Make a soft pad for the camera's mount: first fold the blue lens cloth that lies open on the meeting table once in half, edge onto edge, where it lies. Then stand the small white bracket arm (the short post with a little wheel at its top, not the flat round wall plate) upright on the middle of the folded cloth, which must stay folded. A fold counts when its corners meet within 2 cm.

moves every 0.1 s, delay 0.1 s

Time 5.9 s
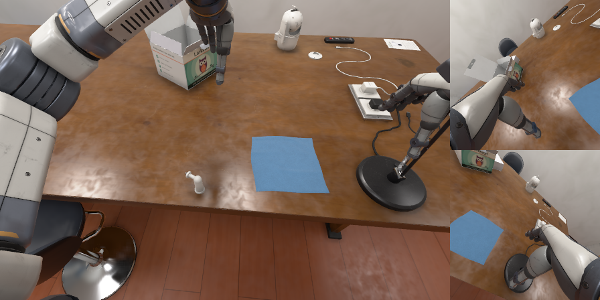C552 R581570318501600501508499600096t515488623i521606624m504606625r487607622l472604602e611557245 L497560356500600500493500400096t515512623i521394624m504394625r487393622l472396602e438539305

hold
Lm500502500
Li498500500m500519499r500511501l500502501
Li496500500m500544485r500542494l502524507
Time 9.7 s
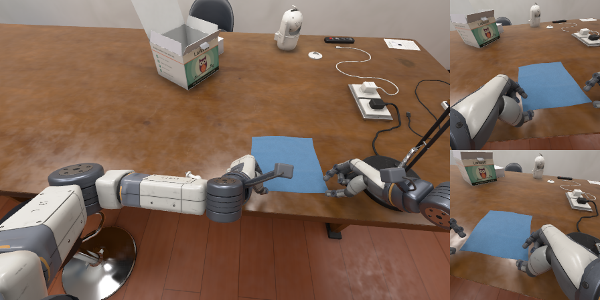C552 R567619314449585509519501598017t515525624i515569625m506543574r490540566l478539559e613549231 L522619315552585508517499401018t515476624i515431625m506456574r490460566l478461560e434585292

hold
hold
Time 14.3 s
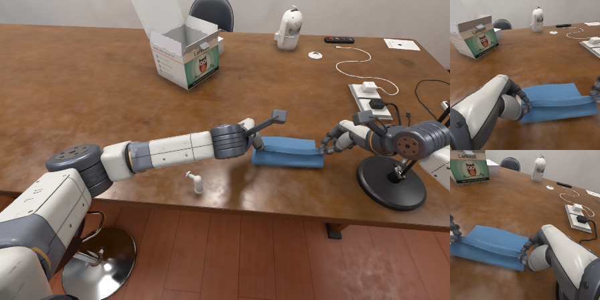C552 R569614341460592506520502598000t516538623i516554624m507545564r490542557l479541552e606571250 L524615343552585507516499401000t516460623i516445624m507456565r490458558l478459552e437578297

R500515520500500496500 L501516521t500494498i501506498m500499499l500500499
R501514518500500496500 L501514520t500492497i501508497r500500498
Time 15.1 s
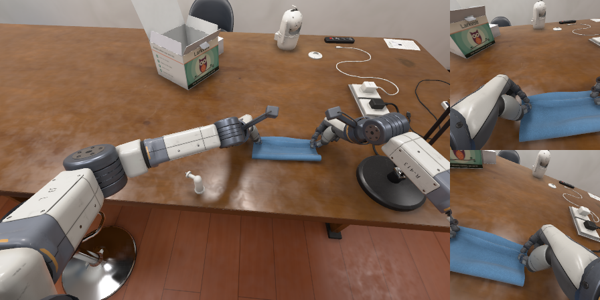C552 R569624353469595505520502598000t516538623i516554624m507545564r490542558l478541553e598578261 L524625356552585507516499401000t516460623i517445624m507455563r490458557l478458551e442579298

L500500500
R500500501 L500500502l501500501
R500500502 L501500503r500500501
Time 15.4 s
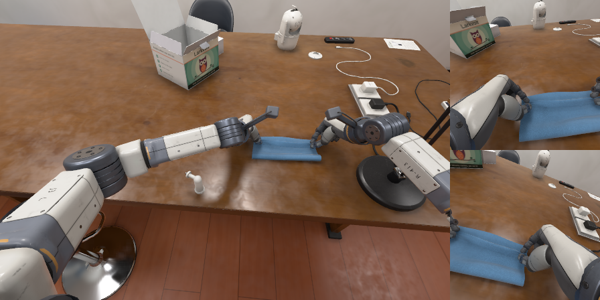C552 R569624353469595505520502598000t516538623i516554624m507544565r490542558l478541553e598578261 L524625356552585507516499401000t516460623i516445624m507456564r490458557l478459552e442579298

Rt499499500i500501500m500500502r500499501l501499501 L500501502t500501500i500499500m500500502r500501502l501500502
R500501499t499496501i499505501m500500505r500498504l501498503 L500501500t500504500i500496500m500502504r499500503l501502503
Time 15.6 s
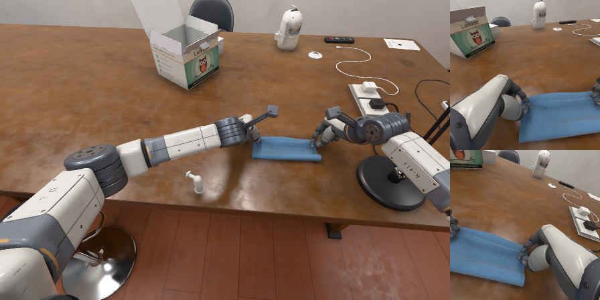C552 R569624353469595505520502598000t516538623i516554624m507544565r490542558l478541553e598578262 L524625357551585507516499401000t516460623i516445624m507456564r490458558l479459553e443579298

Rt499484501i499518501m500500504r500500504l501497504 L499501499t500518501i499483501m499501507r500501504l500501503
Rt500484501i499517501r500500504 Lt499518501i498483501m499500504l501502503
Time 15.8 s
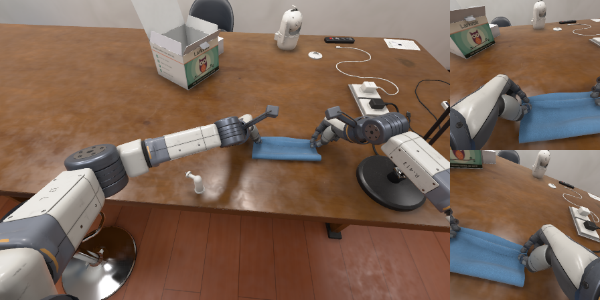C552 R569624353469595505520502598000t516537623i516556625m507544568r490541560l479540554e598578262 L524625357551585507516499401000t516462623i516444624m507456567r490458559l479460554e443579298

Rt500488500m500500502r500501503l500500502 Li499488501m500500502r500500502l500502503
Rr500500502l500500502 Lm500500502r500500502l500501502
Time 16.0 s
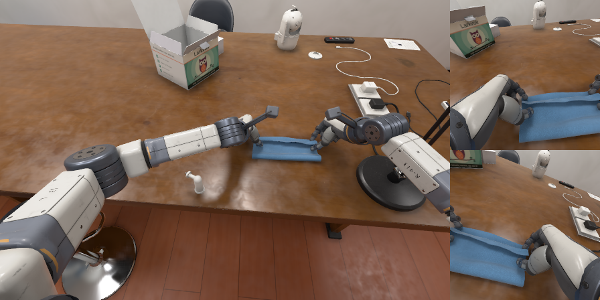C552 R569624353469595505520502598016t515525624i515569625m507544570r490541562l479538557e598578261 L524625357552585507516499401016t515474624i515431625m506457571r490459562l479461556e442579298

Rm500500504r500500502 Lr500500502
Rl500500501 Lm500500502r500500502l500499501
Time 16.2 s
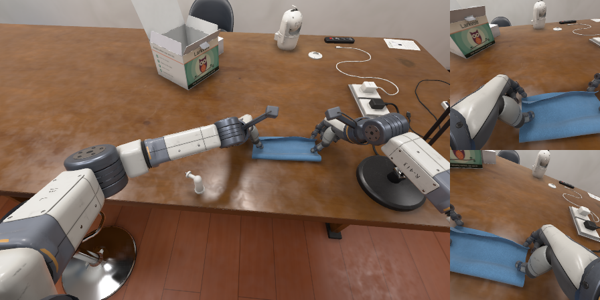C552 R569624353469595505520502598022t515521624i515572626m507544571r490542564l479538558e598578261 L524625357552585507516499401022t515479624i515427626m506457571r490459563l479462558e442579298

Rr500499501l500501501 Lm500499502
Rt500501500i500499500r500499501 Lt501498500i500502500r500501502l500499501
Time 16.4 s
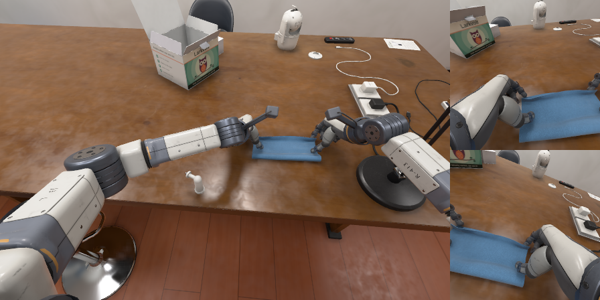C552 R569624353469595505520502598023t515521624i515573626m507544574r490541565l479538559e598578261 L524625357551585507516499401023t515480624i515427626m506457573r490459565l478461559e442579298

R500500504502500500500t500506499i500494499m500500499r500499500l500501500 L501500504502500500500r500501501
R501500509505500500500t500503500i500496500m499500500r500499500 L501499509504500500500t500496500i500504500r500501501
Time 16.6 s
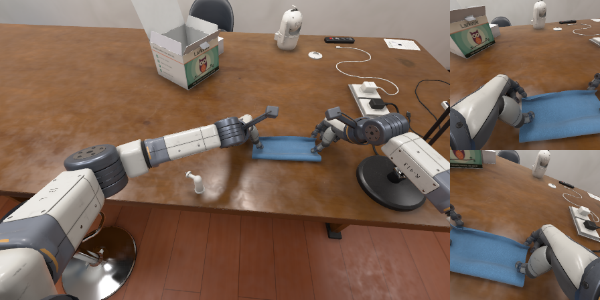C552 R569624353469595505520501598022t515521624i515572625m507544574r490541566l479539559e598578261 L524625357551585508516499401022t515479624i515428626m506456574r490459566l478461559e442579298

R501500512506500500500t500502500i500497500 L501499512506500500500t500495499i500505499
R501499513507500500500t500501501i500498500m500500501l500500501 L501499512507500500500t500497500i500504500
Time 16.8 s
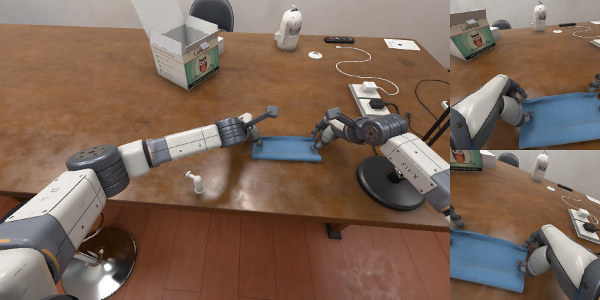C552 R570624356469595509520497598017t515524624i515569625m506544573r490540566l479539559e597578262 L524625359551585511516503401019t515476624i515430626m506456574r490460566l478461559e443579298

R501499512507500499500t500499501i500499500 L501500511506500499500t500498499i500504499
R501500510505500499500t500505499i500494499m500500499r500501499l500500499 L500500510505500499500t500499500i500501500
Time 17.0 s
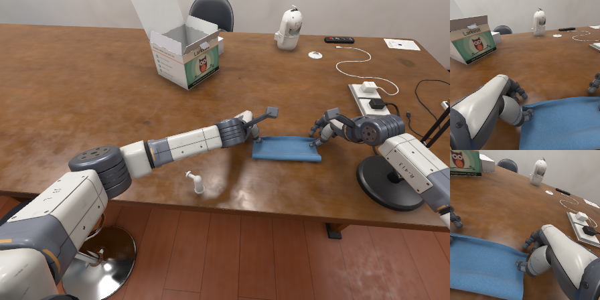C552 R570623359469594514520492598016t515524624i515568625m506543574r490540566l478539560e597579262 L525625362551584515516508402015t515474624i515432625m506456574r490460566l478461559e444580298

R500500506503500500500t500502500i500498500m500500501r500501500l501500500 L500500507t500497499i500504499r500500499
Rt500508499i500494499m500500499r500500499l501500499 L500500503502500500500t500500501i500500501r499500500
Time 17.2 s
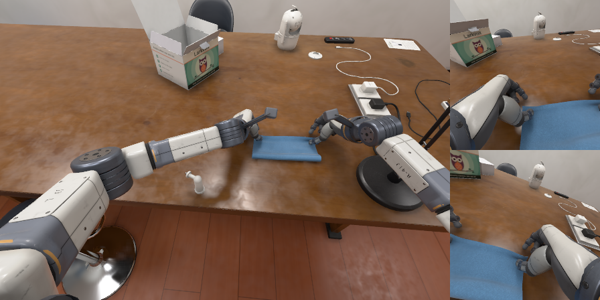C552 R570624361469594517520489597013t515526624i515565625m506543573r490540565l478539559e596580263 L524625364552584518516510402014t515474624i516434625m506456574r490460566l478461559e444580298

Rt500501500i500499500m500500501r500500501l500500501 L500499500501500500500t500498500i500503500r500500499
Rt500499500i500502500 Lt500501501i500498501r500500501
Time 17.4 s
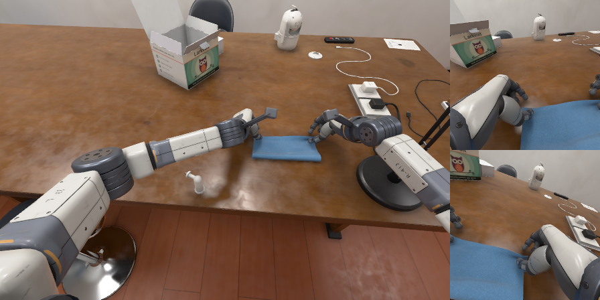C552 R570623361469593518520488597009t515529624i516563625m506543574r491540565l479539559e596580263 L525625365552583518516512402013t515473624i516434625m506456574r490460566l478461559e445580298

hold
R500502500 L500502500i499498500
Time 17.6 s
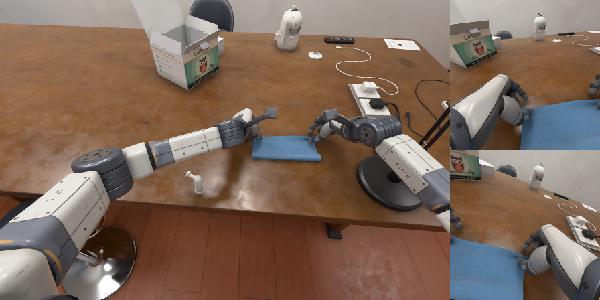C552 R570623361469593518520488597011t515528624i516565625m506543574r491540566l479539560e596580263 L525625365552583518516511402013t515473624i516434626m506456574r490460566l478461559e445580297

R500504500 L501504501
R500504500 L502504501
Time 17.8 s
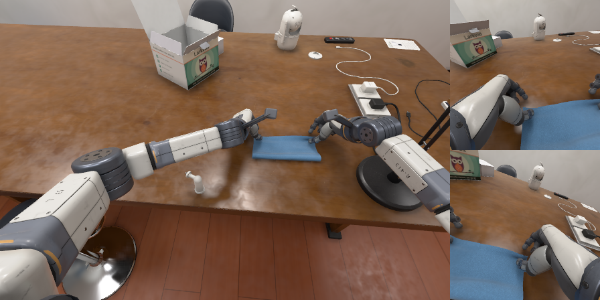C552 R570624361469593518520488597013t515527624i516566625m506543575r490540566l479539560e596580263 L524625365552583518516511402014t515473625i515433626m506456574r490460567l478461559e445580297

R499503501 L501504500t499500500r500500499
R499504501
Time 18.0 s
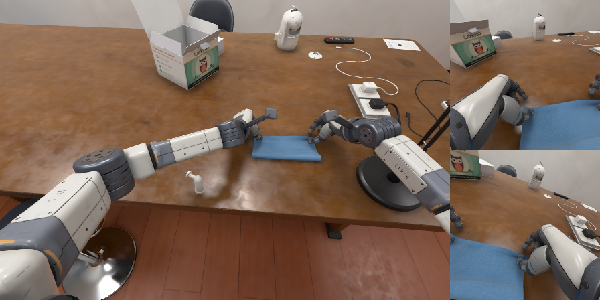C552 R570624361469593518520488597012t515527624i516566625m506543575r490540566l479539560e596580263 L525625365552583518516512402014t516473625i515433626m506456574r490460567l478461559e445581298

hold
Rt499499501 Lt498501500
hold
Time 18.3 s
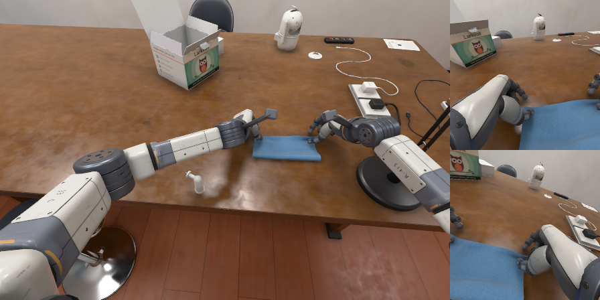C552 R570624362469593518520488597012t516527624i516566625m506543575r490540566l479539560e595580264 L525626365552583518516511402013t516473624i515433625m506456574r490460566l478461559e445581298

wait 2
R499498500 L500497500t497501500
R499489499 L500489500
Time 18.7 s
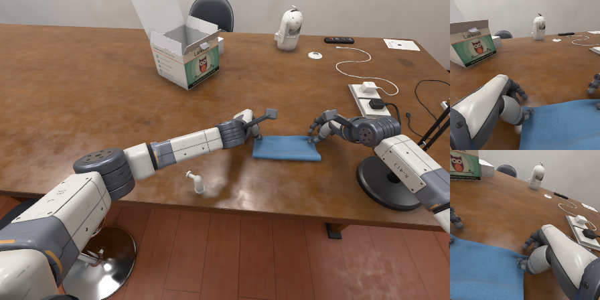C552 R570624362469593518520488597012t515527625i516566625m506543575r490540566l479539560e596580264 L525625365552583518516511402013t516472624i515433625m506456574r490460566l478461559e445581298

R500476497 L500476498
R500466494 L500466493t501500500
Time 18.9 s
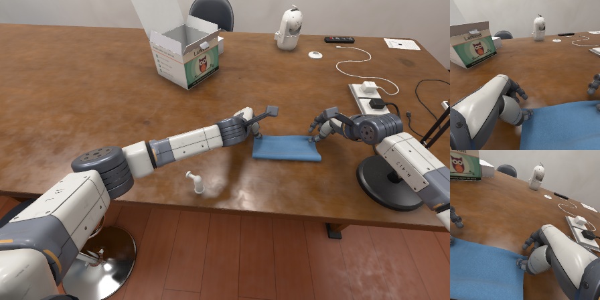C552 R571621356469594518522489597013t515527625i516566625m506543575r490540566l479539560e596580258 L526623361552583517515511402014t514473624i515433625m506456574r490460566l478461559e445580295

R499465487 L499465486e489486505
R499468480 L499468480
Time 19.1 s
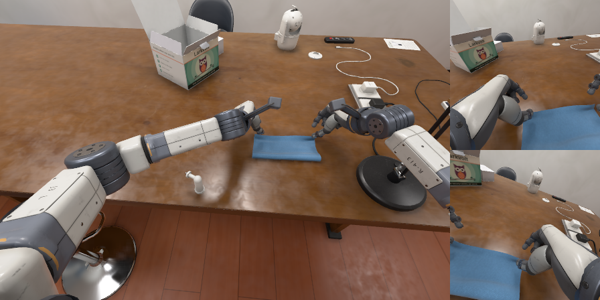C552 R569613359469593518520488597013t515527625i516566625m506543575r490540566l479539560e598577262 L525614363552583518516511402014t514473624i515433625m506456574r490460566l478461559e443578299

R499476475 L498477475
R498485475500500500500 L498485475
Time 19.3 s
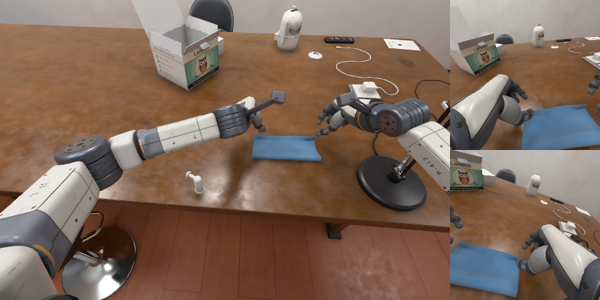C552 R569607354469593518520488597013t515527625i516566625m506543575r490540566l479539560e601574259 L525608358552583519517512402014t515473624i515433625m506456574r490460566l478461559e441575299

R498494484 L499493484
R499498495
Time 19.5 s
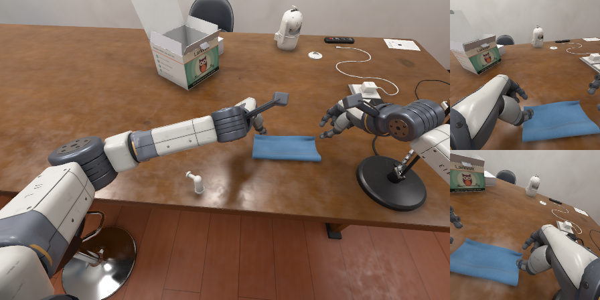C552 R569604349470594518520488597013t515527625i516566625m506543575r490540566l479539560e604572255 L524605353552583519517512402014t515473624i515433625m506456574r490460566l478461559e438575299

hold
hold
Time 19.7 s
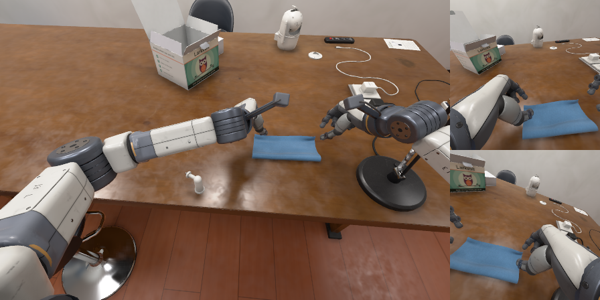C552 R569604349469594518520488597013t515527625i516566625m506543575r490540566l479539560e605571254 L524605352552583519517511402014t515473624i515433625m506456574r490460566l478461559e438575299

R501506503499500500500t500507499i499497500
R502513506497500500500
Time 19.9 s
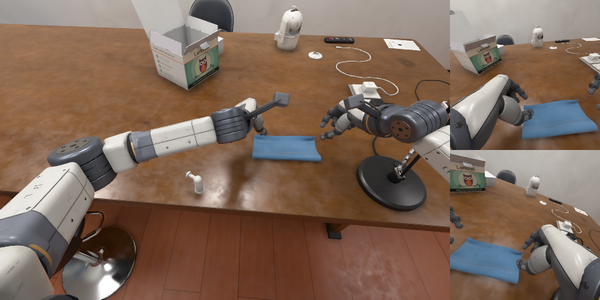C552 R569604349469594518520488597013t515527625i516566625m506543575r490540566l479539560e605571254 L524605352552583518517511402014t515473624i515433625m506456574r490460566l478461559e438575299

R502521509495500501500i500497501
R503527512493500501500t500504500i500496500
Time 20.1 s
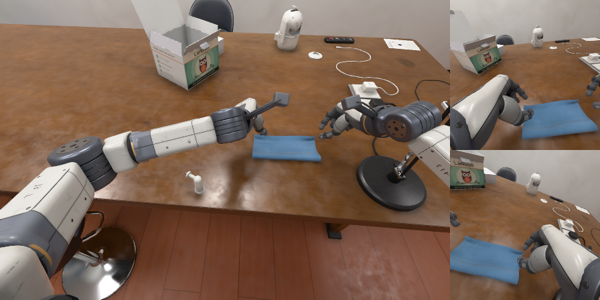C552 R569608350469594515520491598006t515532624i515564625m506543574r490540566l479539560e604572255 L524605352552583518517511402014t515473624i515433625m506456574r490460566l478461559e438575299

R503528513494500500500i501495500
R503526512495500500500t501503500i501496499m500500499l500500499
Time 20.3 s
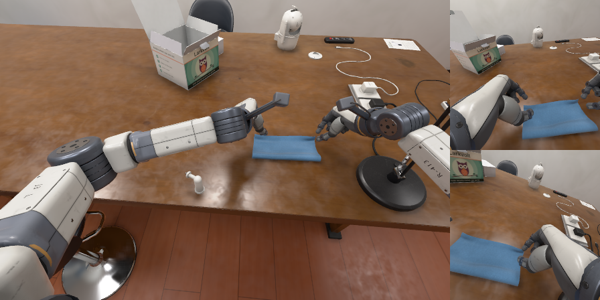C552 R570614353468594510520496598003t515534624i515562626m506543574r490540566l479539560e602574259 L524605352552583518517511402014t515473624i515433625m506456574r490460566l478461559e438575299

R502520509497500500500t500501500i500498500m499500500
R501514507t500504499i500496499m500500499r500500499
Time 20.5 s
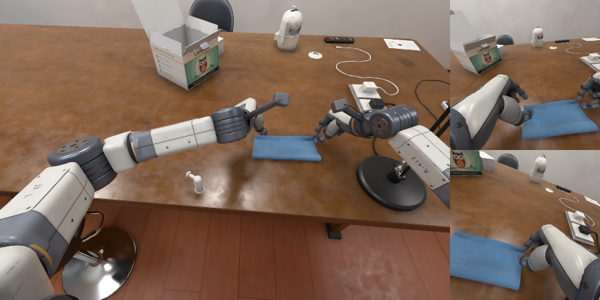C552 R571619355468595507520500598000t515536624i516559625m506543574r490540566l478539560e599576262 L524605352552583518517511402014t515473624i515433625m506456574r490460566l478461559e438575299

R500510506t500499500i500501500m500500501r499500500
R500508505i500501500l501500500
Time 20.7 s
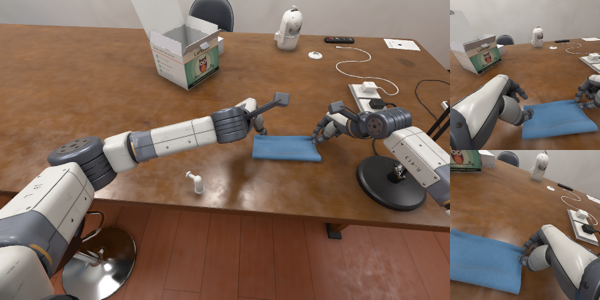C552 R571622356468595506520500598000t515537624i516557625m506543574r490540566l478539559e597577263 L524605352552583518517511402014t515473624i515433625m506456574r490460566l478461559e438575299

R501506505
R501505504
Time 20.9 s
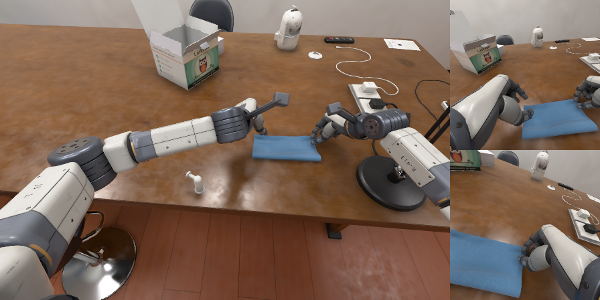C552 R571624358468595506520500598000t515535624i516558625m506543575r490540566l479539559e596578264 L524605352552583518516511402014t515473624i515433625m506456574r490460566l478461559e438575299

R500504502m500500499
Rt500503499i500498499
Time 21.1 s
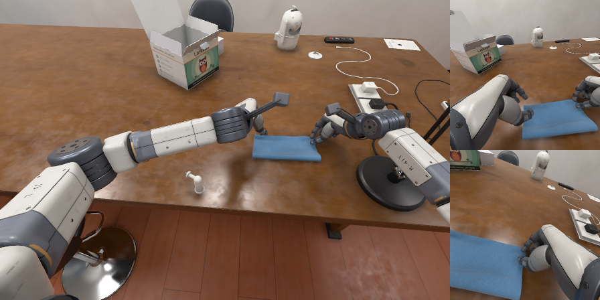C552 R571625358468595506520500598001t515535624i516559625m506543575r490540566l479539559e596578265 L524605352552583518516511402014t515473624i515433625m506456574r490460566l478461559e438575299

R500502500t501507498i501494498m500500497r500500498l500500498
R500501500t501510497i502491497m500500497r500500497
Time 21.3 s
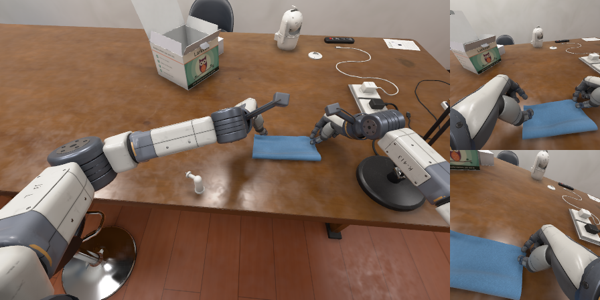C552 R571625359468595507520500598000t515536624i516557624m506544574r490540566l479539559e596578265 L524605352552583518516511402014t515473624i515433625m506456574r490460566l478461559e438575299

R500495500t500510497i501491497m500500497l501500497
R500486499i501494498m500500497r500500497
